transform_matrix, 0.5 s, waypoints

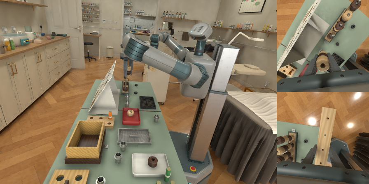R 396 -236 187, 0 0 -100, -97 -26 0, 50. L 537 110 204, -1 0 -100, -51 -86 0, 40. Base. Camera 276 1200 580, 14 -90 -42, -98 -19 9
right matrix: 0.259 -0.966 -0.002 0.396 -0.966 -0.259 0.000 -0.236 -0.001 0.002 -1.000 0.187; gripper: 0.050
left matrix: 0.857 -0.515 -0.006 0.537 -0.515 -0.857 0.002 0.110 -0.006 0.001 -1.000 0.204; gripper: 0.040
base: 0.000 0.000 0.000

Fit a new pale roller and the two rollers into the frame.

right matrix: 0.260 -0.966 -0.001 0.396 -0.966 -0.260 0.000 -0.236 0.000 0.001 -1.000 0.188; gripper: 0.040
left matrix: 0.864 -0.504 0.003 0.574 -0.504 -0.864 0.000 0.009 0.003 -0.002 -1.000 0.212; gripper: 0.030
